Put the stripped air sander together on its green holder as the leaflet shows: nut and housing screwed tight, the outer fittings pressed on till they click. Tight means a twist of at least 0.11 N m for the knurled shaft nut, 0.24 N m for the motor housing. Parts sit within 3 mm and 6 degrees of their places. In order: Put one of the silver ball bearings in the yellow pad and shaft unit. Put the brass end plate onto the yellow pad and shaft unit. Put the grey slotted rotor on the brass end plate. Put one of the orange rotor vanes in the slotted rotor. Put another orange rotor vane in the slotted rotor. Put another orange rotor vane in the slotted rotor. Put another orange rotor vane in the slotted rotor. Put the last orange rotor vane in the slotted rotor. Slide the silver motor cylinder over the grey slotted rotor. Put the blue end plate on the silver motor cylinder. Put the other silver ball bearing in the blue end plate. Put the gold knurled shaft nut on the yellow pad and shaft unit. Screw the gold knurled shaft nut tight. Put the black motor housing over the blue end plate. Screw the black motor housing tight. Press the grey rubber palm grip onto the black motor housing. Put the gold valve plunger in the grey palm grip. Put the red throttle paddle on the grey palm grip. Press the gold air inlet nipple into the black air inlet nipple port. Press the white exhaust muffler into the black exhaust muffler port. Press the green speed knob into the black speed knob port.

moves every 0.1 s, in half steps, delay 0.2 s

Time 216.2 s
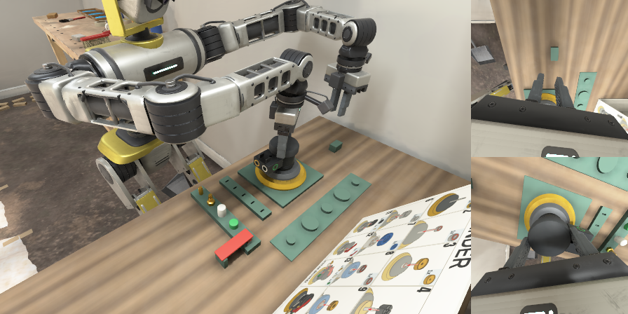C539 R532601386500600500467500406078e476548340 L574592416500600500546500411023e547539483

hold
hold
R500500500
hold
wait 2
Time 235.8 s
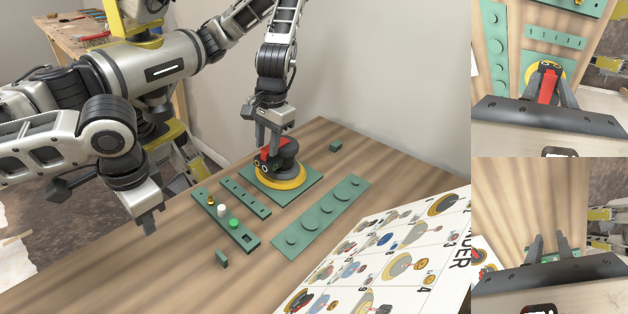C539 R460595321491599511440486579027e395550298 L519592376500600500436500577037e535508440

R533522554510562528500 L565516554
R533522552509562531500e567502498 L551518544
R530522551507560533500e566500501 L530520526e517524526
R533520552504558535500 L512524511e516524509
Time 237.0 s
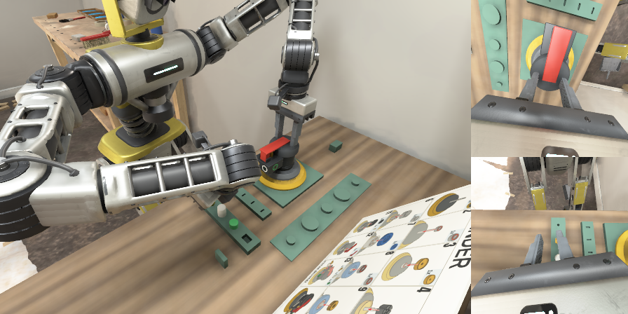C539 R480608354456575550568491573027e437555302 L533596387500600500436500577042e542514454

R508506510498512511500
R503502503
hold
hold
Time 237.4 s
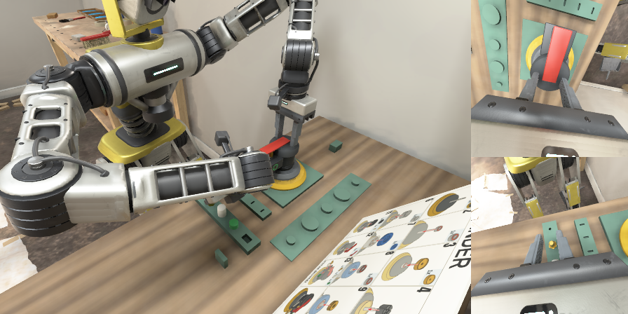C539 R482609358454571554576500565027e441557304 L533596387500600500436500577042e542514454

R501522497500508500500
R501544497500516500500
R501550497500512500500
R502542499
R502526499
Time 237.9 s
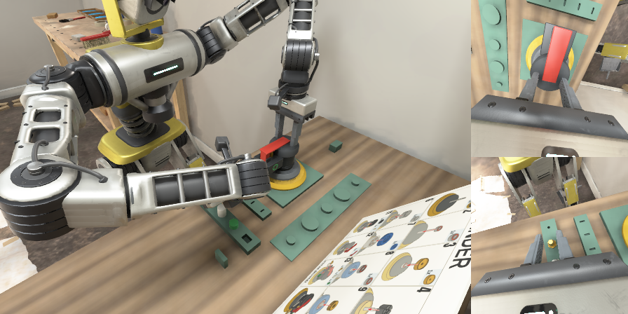C539 R482615357458571557580500560027e439560303 L533596387500600500436500577042e542514454

R500512500
hold
hold
R502500499500500500483
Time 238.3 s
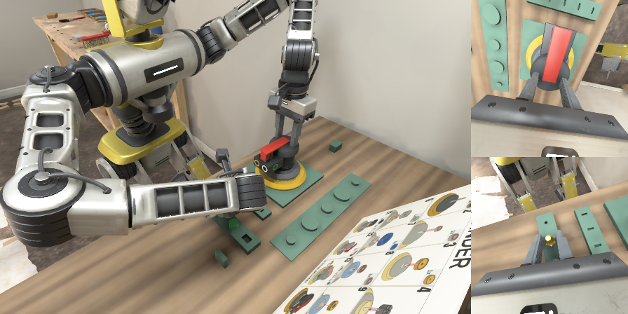C539 R482620357458571557581500559027e439562303 L533596387500600500436500577042e542514454

hold
hold
hold
hold
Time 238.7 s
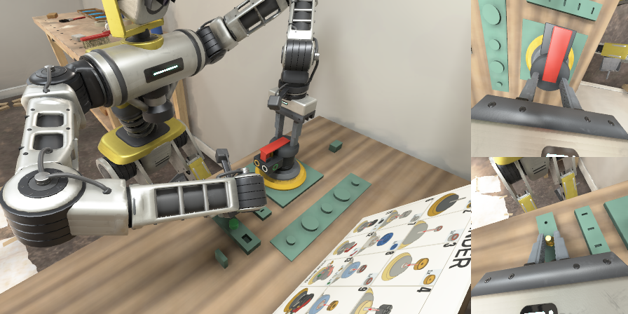C539 R482620357458571557581500559017e439562303 L533596387500600500436500577042e541514454

hold
R503474501
R507450502502498495500
R515456506510490473500
R518480511515478452500
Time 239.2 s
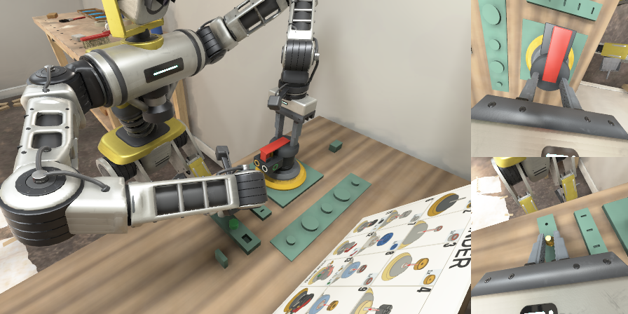C539 R482616358459571557580499559017e439561303 L533596387500600500436500577042e541514454

R524494513515472440500
R528496514514472436500e469504490
R528494514512470437500
R528494514508468436500
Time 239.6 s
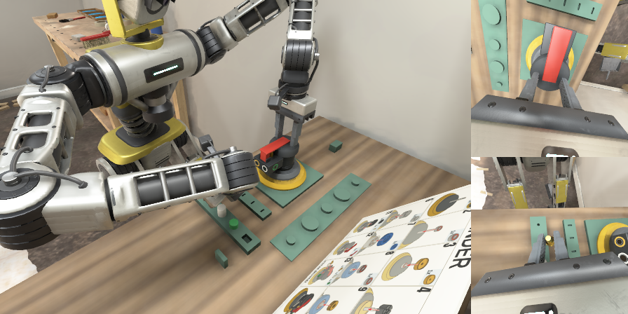C539 R487612360479578559560463571017e433560301 L533596387500600500436500577042e542514453

R528496514501468436500
R528494514497470437500
R530494513495468436500
R529494511491468437500
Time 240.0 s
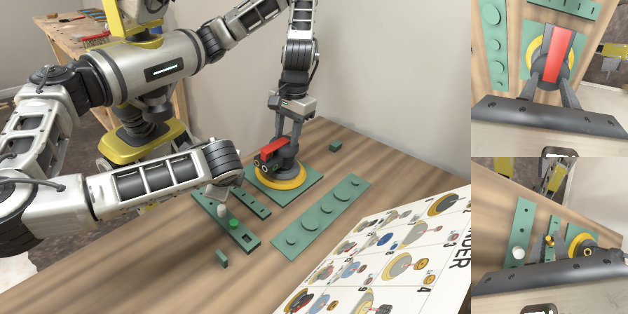C539 R493610364503581558518442580017e427562299 L533596387500600500436500577042e542514453

R528494514487468439500
R528492514484468440500
R527492512479470440500
R527492512477470440500
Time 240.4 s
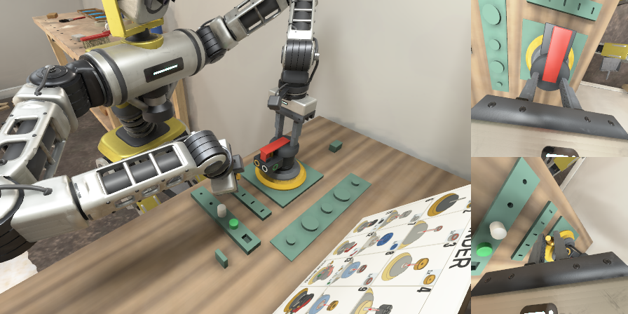C539 R499609366526580555473452583017e423564299 L533596387500600500436500577042e542514453

R527492510474472443500e491500499
R527492510474474450500
R520494508478480461500
R513496506484488472500
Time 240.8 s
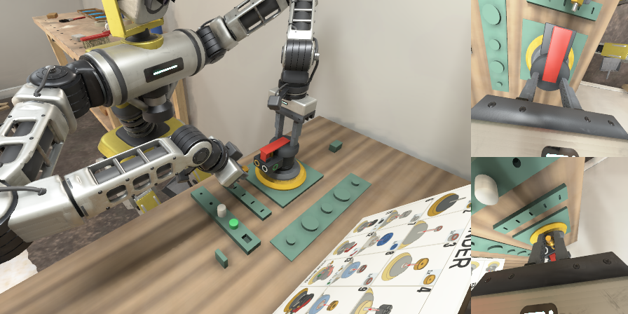C539 R504607369548574548442486580017e421565298 L533596387500600500436500577042e542514453

R507498502491494486500
hold
R502502499500500500500
hold
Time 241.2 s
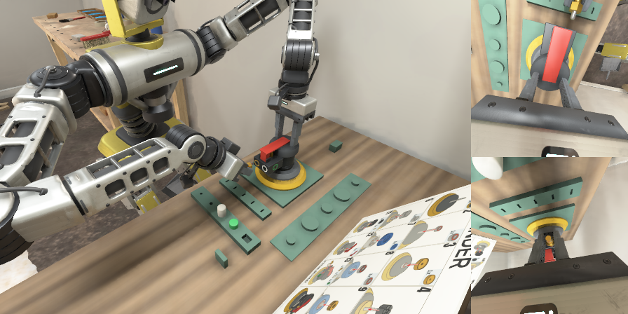C539 R506606370554571545436500577017e421566298 L533596387500600500436500577042e542514453

hold
hold
hold
R501502497
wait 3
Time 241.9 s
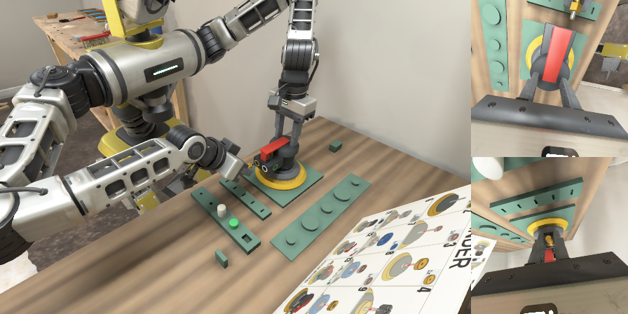C539 R506606369554571545436500577017e421566298 L533596387500600500436500577042e542514453

R511506507
R520510514
R520508516
R517502511
R510500505
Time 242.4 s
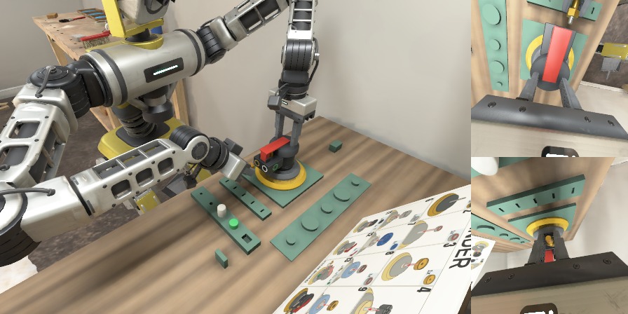C539 R509608372554571546436500577017e425567299 L533596387500600500436500577042e542514453

hold
hold
hold
R507500502
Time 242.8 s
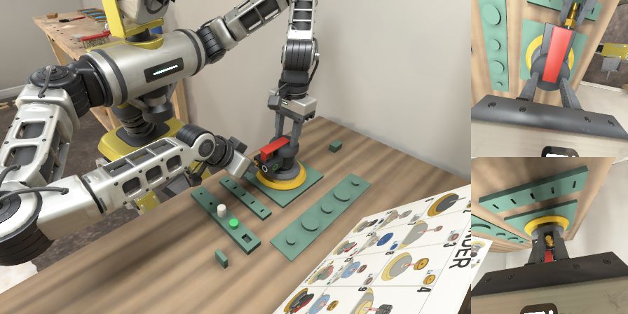C539 R510608373554570546436500577017e426567300 L533596387500600500436500577042e542514453

R513500506
R516500509
R517500511
R518500511
R516500509
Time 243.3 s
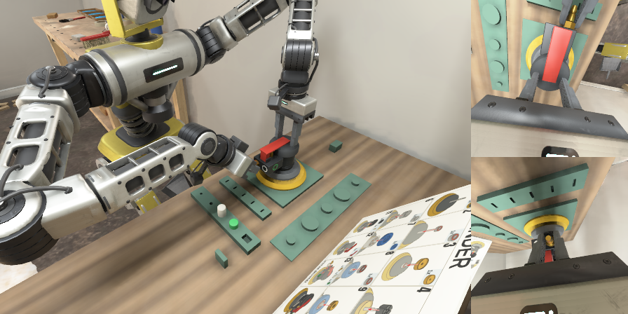C539 R511608373554571545436500577017e428567300 L533596387500600500436500577042e542514453

hold
hold
R507500502
R499500496
R498500494
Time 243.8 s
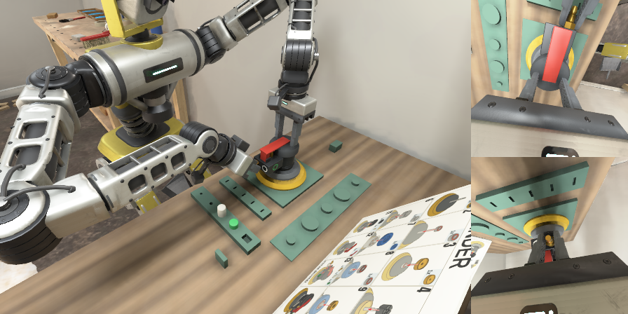C539 R511608374554571545436500577017e429567300 L533596387500600500436500577042e542514454

hold
hold
R500500500
hold
hold
R499500498
R502500499
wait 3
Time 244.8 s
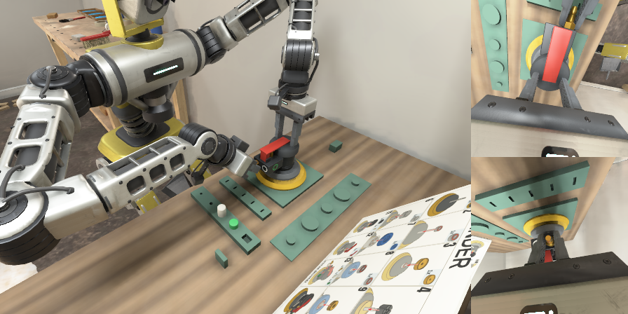C539 R511608374554571545436500577017e428568300 L533596387500600500436500577042e542514453

R500500500500500500510
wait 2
R502502499
R499498496
R481480483
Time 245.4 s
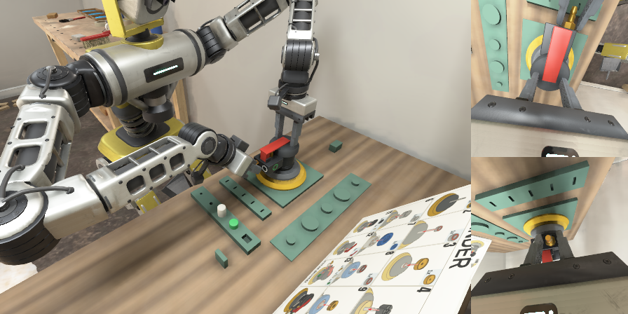C539 R511607374555571545436500577027e428568300 L533596387500600500436500577042e542514453

R469466471496500499500
R467472465480496498500
R472488467461490499500
R479502471449486499500
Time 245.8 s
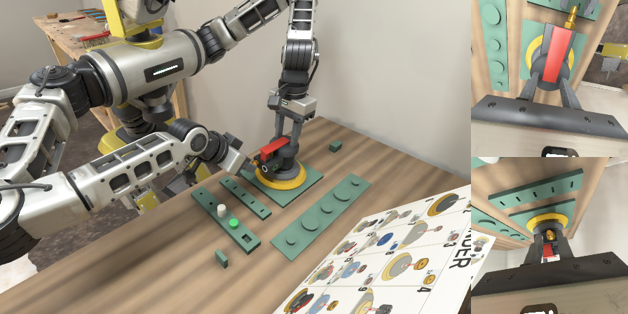C539 R506602369555573542435505576027e422563298 L533596387500600500436500577042e542514453

R485510474441484501500
R487514475438482504500
R486514473439480508500e553454513
R485514474441480512500
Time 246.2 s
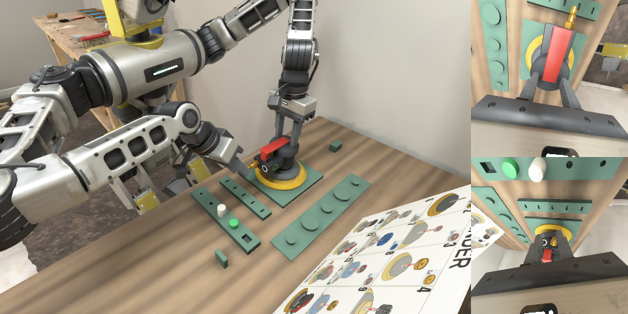C539 R502603364552583519428531563027e425558298 L533596387500600500436500577042e542514453

R485512474442480516500
R485512475443478520500
R485510474444478522500
R483510474445480525500
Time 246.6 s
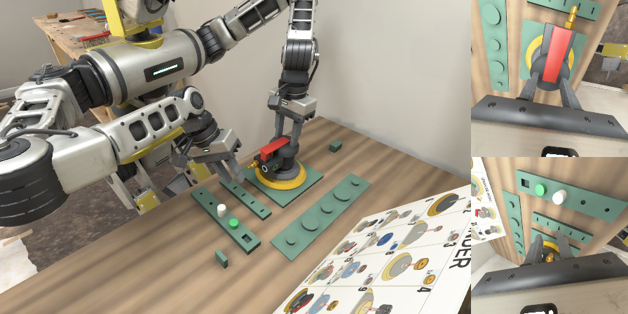C539 R499606358544589488417545533027e437549302 L533596387500600500436500577042e542514453

R483508474447480529500
R483508476450480532500
R483508476451482536500e558466552
R483506476454484537500e558454563
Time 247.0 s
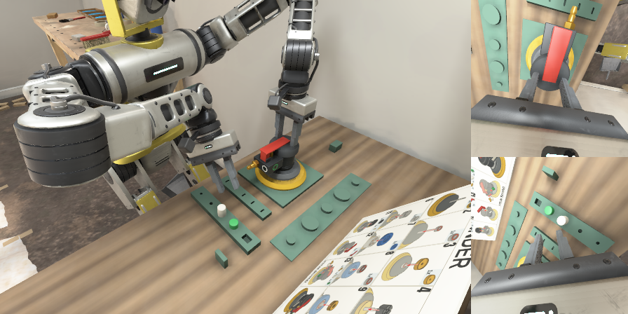C539 R494608352529584455405532499027e453541312 L533596387500600500436500577042e542514453

R485504480459486535500e551448567
R488502485470490529500e537456557
R492502490480494522500e524478538
R496502495491496510500
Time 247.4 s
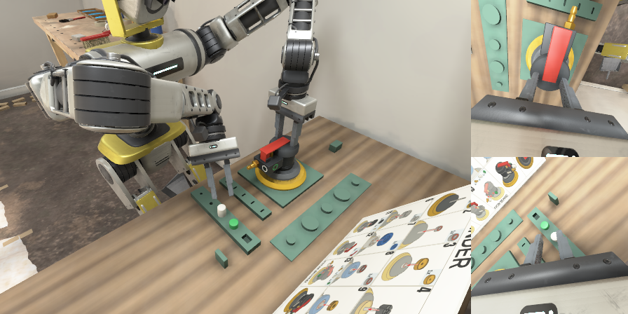C539 R491609348517574435402508484027e462534322 L533596387500600500436500577042e542514453

hold
hold
R502504499
R500524500
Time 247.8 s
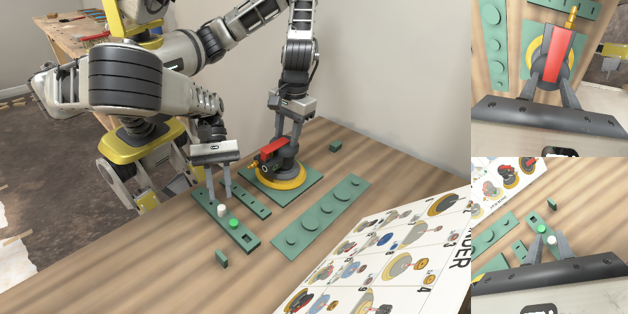C539 R490609347513570430402500481027e465531328 L533596387500600500436500577042e541514453

R500544500
R500548500
R501542502
R501526502
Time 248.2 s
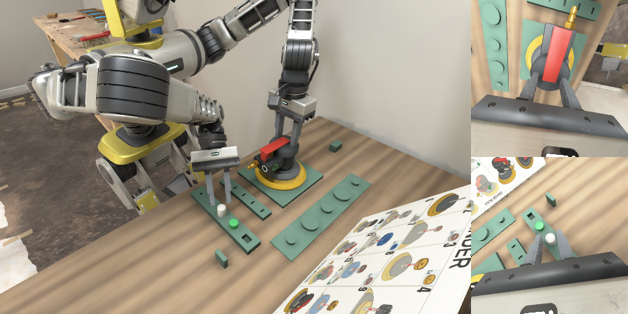C539 R490615347513571430402500481027e467534328 L533596387500600500436500577042e542514454

R502512499
hold
hold
R500500500500500500484
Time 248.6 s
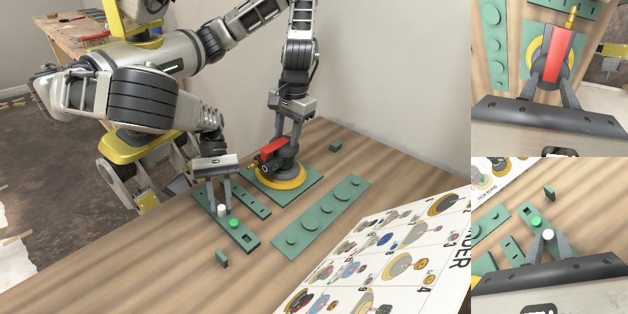C539 R490619347514571430402500481027e468538329 L533596387500600500436500577042e541514454

hold
R502500499
hold
hold
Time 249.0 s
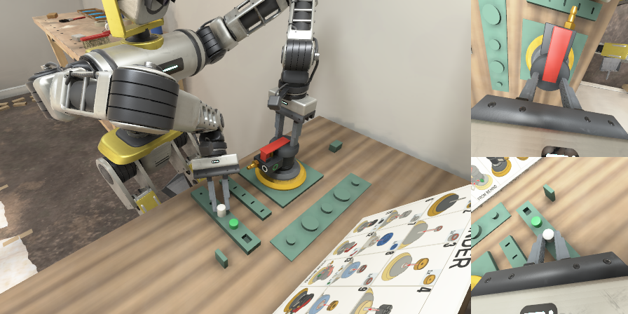C539 R490619347514571430402501481019e468538329 L533596387500600500436500577042e542514454

hold
R504474501
R507452502504502499500
R510462505521510488500
R513486508540516476500
R518498511549522470500
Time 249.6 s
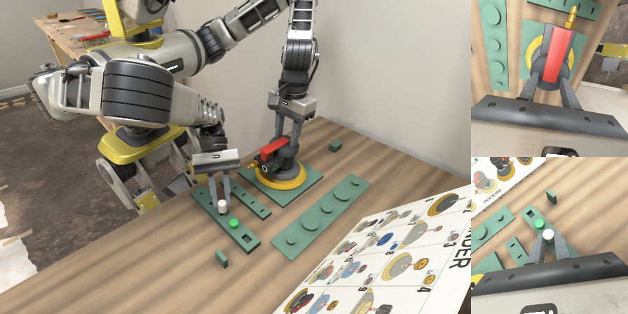C539 R491613348514572432402503483019e465533326 L533596387500600500436500577042e542514453

R519500512552524473500
R522500514554526477500
R520500514554526479500
R520500514554528484500
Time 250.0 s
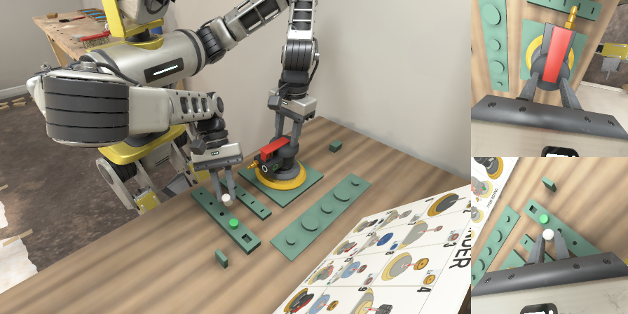C539 R495612350521589459403524504019e451536312 L533596387500600500436500577042e542514454

R520498514555528487500
R522496516556530491500
R520496516555530494500e451532475
R520496514556528497500e452532478
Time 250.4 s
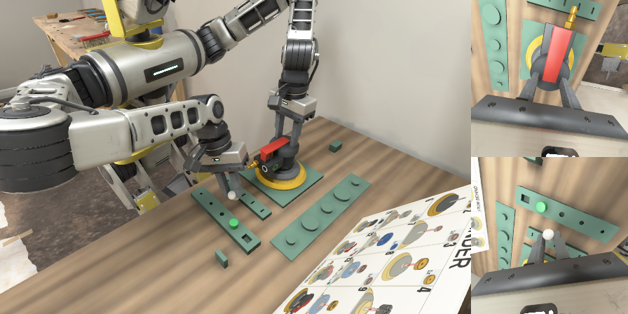C539 R498612353525596488409528531019e441542305 L533596387500600500436500577042e542514454

R520494514558528501500
R520494514557528506500
R518492515556526508500
R518492515557526512500
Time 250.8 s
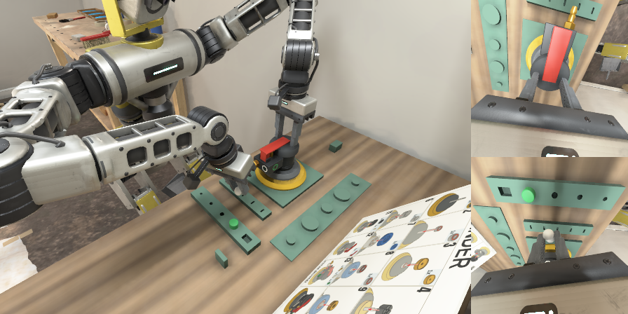C539 R503610357528592526421507561019e430551299 L533596387500600500436500577042e542514453

R517490513556524515500
R517490513555522519500
R517490513556520521500
R517490513555516523500
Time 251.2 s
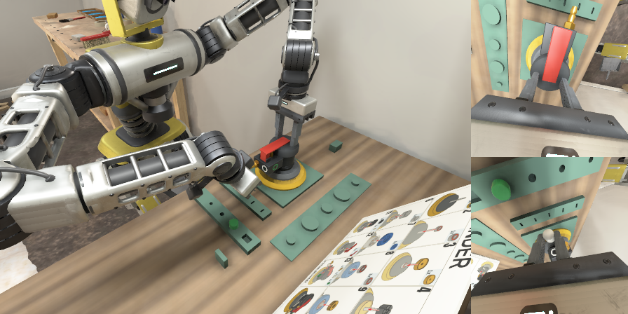C539 R507608360528578556435472571019e426560299 L533596387500600500436500577042e542514453

R517488511550512523500
R513490508539510520500
R508494506527506516500
R505498502513502508500
